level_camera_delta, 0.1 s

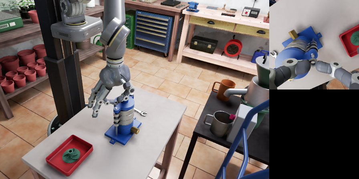R -54 498 610, 0 100 0, -89 0 -45, 8, tips 0 -19 158, 30 95 176, 0 13 160, -30 95 176. Camera 713, 3 58 82, 100 -5 0

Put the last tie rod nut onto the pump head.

R501515500500497500492t500506497i500500500m500491496r500500500
